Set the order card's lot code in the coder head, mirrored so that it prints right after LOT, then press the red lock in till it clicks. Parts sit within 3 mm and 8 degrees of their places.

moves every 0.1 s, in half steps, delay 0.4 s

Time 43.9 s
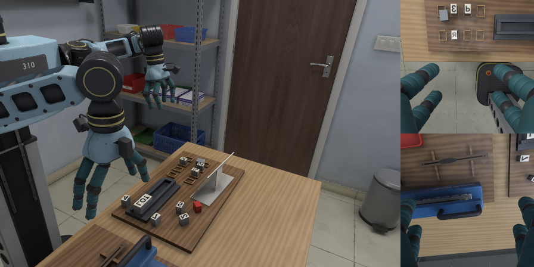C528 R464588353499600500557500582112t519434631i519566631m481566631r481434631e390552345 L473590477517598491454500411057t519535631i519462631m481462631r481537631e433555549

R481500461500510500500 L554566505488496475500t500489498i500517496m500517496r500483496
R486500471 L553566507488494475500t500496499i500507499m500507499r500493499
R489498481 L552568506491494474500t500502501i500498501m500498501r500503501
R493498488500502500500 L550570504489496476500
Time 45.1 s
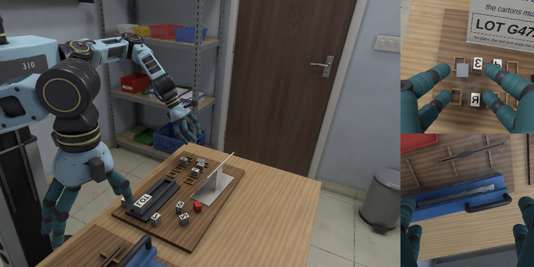C528 R459588338500600500566500575112t519434631i519566631m481566631r481434631e385553339 L501625479552582478462500408038t519527631i519473631m481473631r481527631e429556551

L508536496
hold
L501510498
L498502499
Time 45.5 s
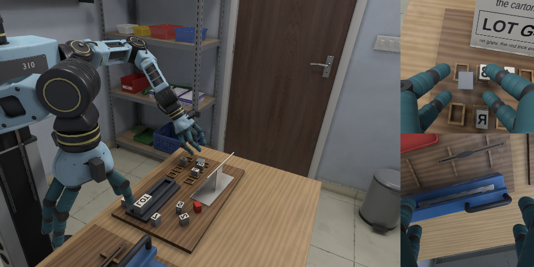C528 R459588338500600500566500575112t519434631i519566631m481566631r481434631e385553339 L505635479556579477463500407038t519527631i519473631m481473631r481527631e433559548

hold
hold
hold
hold
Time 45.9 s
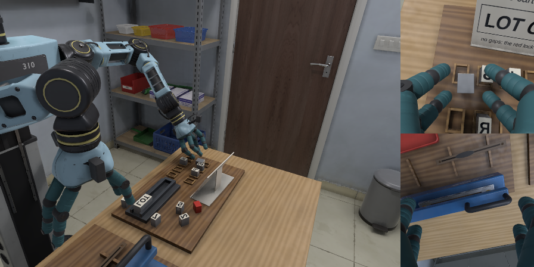C528 R459588338500600500566500575112t519434631i519566631m481566631r481434631e385553339 L507638478557579477463500407038t519527631i519473631m481473631r481527631e435561547

R494500498
R493498500 L497496498
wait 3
L497498501
R497500498
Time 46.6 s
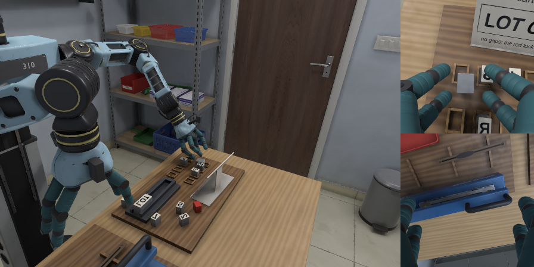C528 R458588338500600500566500575112t519434631i519566631m481566631r481434631e384553338 L507638478557579477463500407038t519527631i519473631m481473631r481527631e435561547

hold
L502508501500502500500
L506518502
L510526499
L511530498
L508528496
L507526497t500493500i500507500m500507500r500494500
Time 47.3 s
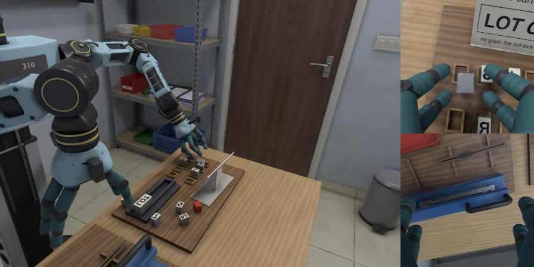C528 R458588338500600500566500575112t519434631i519566631m481566631r481434631e384553338 L507639478557579477463500407038t519527631i519473631m481473631r481527631e435561547

L502518497t500497499i500503499m500503499r500498499
L502512497t500495499i500508498m500508498r500492499
Lt500495500i500506500m500506500r500495500
Lt500496500i500504500m500504500
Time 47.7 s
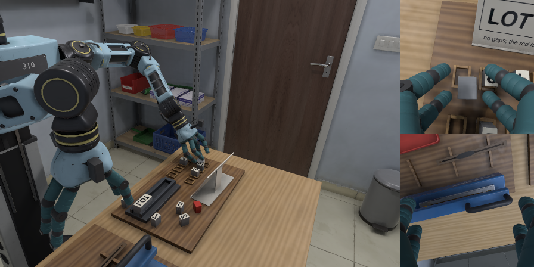C528 R458588338500600500566500575112t519434631i519566631m481566631r481434631e384553338 L509643478557579477462500408038t519527631i519473631m481473631r481527631e437564545

Lt500496501i500503501m500500501r500496501
Lt500499500i500501500m500502500r500499500
Lt500497499i500506498m500507498r500494498
Lt500494497i500510496m500512496r500489496
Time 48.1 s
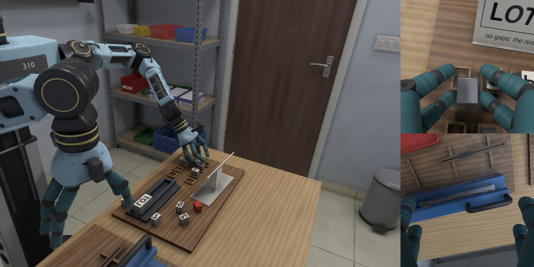C528 R458588338500600500566500575112t519434631i519566631m481566631r481434631e384553338 L510646478557579477462500408025t519521631i519480630m481480630r481521630e438565544

Lt500493497i500511496m500513495r500487495
hold
Lt500498500r500488496
Li500501500
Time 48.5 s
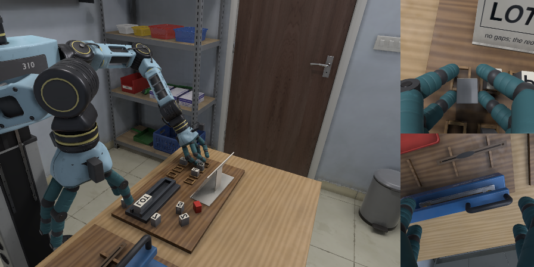C528 R458588338500600500566500575112t519434631i519566631m481566631r481434631e384553338 L510646478557579477462500408016t519517630i519485630m481481631r481520631e438565544

L497488501498496499500
L497470505500486500500
L499462512500462500500
L501468520500428500500
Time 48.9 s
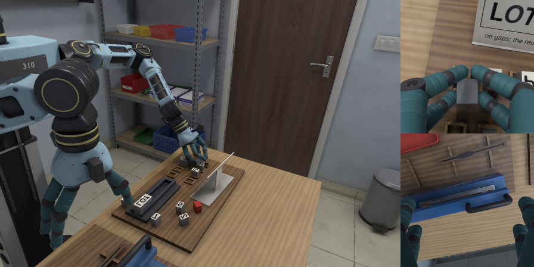C528 R458588338500600500566500575112t519434631i519566631m481566631r481434631e384553338 L510646478557579477462500408001t519511628i519493627m481482631r481519631e438565544

L501482527501402498500e539522463
L502492530501386498500
L502494533501380498500
L501496532503378499500
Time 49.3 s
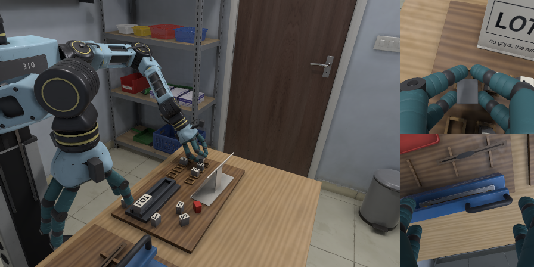C528 R458588338500600500566500575112t519434631i519566631m481566631r481434631e384553338 L510642479559579484474500404002t519511629i519493627m481482631r481519631e438564545

L496502531503382499500
L496508528503388499500
L493518522503408499500m500512496
L493530514503436499500
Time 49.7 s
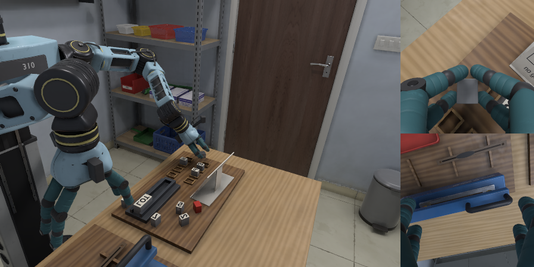C528 R458588338500600500566500575112t519434631i519566631m481566631r481434631e384553338 L511641485557579520535499406002t519511629i519493627m481482631r481519631e444568538

L494534508503464499500
L495528504
L497516501t500502500i500498501m500510497r500490497
Lt500507501i500491502m500503498r500497498
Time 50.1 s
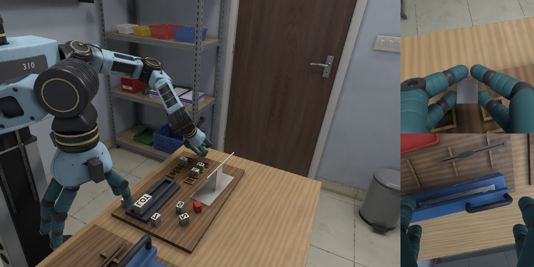C528 R458588338500600500566500575112t519434631i519566631m481566631r481434631e384553338 L510643490536579549581499442002t519511629i519493627m481482631r481519631e452575526

L498502499t500514502i500483503m500494500r500505500
Lt500514502i500482503m500492500r500508500
Lm500491501r500508501
Lm500495501
